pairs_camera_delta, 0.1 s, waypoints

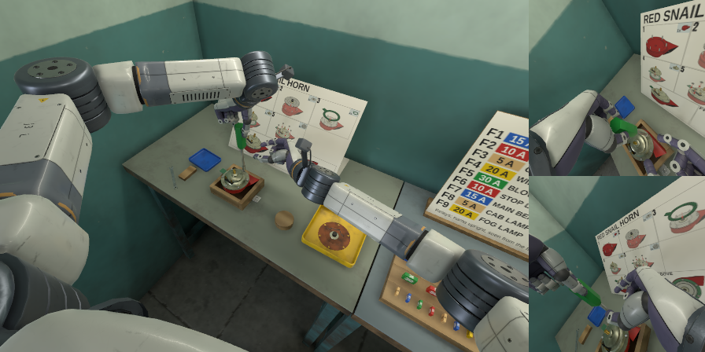R -8 -74 715, -88 -6 47, 38 -69 62, 23, tips 15 21 124, 16 73 126, 7 44 74, -10 40 66, -22 39 59. L -72 -131 694, -2 68 73, 65 57 -51, 13, tips 18 -24 124, 18 -59 126, 7 -45 62, -10 -43 56, -22 -42 51. Base. Head 24 48. Camera 646, 0 -67 -74

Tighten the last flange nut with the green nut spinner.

R: position x=+0 y=+0 z=+0 grip=+1 thumb thumb_x=+0 thumb_y=+0 thumb_z=+0 middle middle_x=+0 middle_y=+0 middle_z=+0 ring ring_x=+0 ring_y=+1 ring_z=-1 little little_x=+0 little_y=+0 little_z=+0 | L: position x=+0 y=+2 z=+2 grip=-12 thumb thumb_x=+3 thumb_y=-20 thumb_z=-6 index index_x=+1 index_y=+20 index_z=-7 middle middle_x=+0 middle_y=+0 middle_z=+0 ring ring_x=+0 ring_y=+0 ring_z=+0 little little_x=+0 little_y=+0 little_z=+0 | base forward=+0 left=+0 turn_left=+0.0 | head pan=-0.1 tilt=+0.0
